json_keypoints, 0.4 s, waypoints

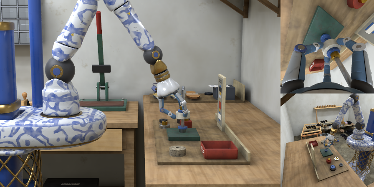R 513 17 105, 40 1 -91, 91 3 40, 48, tips 0 -20 145, 33 18 146, -33 18 146. Base. Camera 338 -1628 457, 2 99 -16, 100 -2 0
{"arm": {"points": [464.8, 15.5, 214.7, 482.4, 15.9, 91.2, 544.1, 18.2, 118.5], "thumb": [0.0, -20.1, 144.7], "index": [33.4, 17.7, 146.3], "middle": [-32.7, 18.3, 146.5]}, "base": [0.0, 0.0, 0.000]}

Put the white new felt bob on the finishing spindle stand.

{"arm": {"points": [464.1, 15.1, 178.5, 488.7, 15.6, 58.1, 536.9, 17.4, 79.5], "thumb": [0.0, -18.1, 143.8], "index": [17.2, 13.3, 142.2], "middle": [-17.0, 13.9, 142.4]}, "base": [0.0, 0.1, 0.000]}
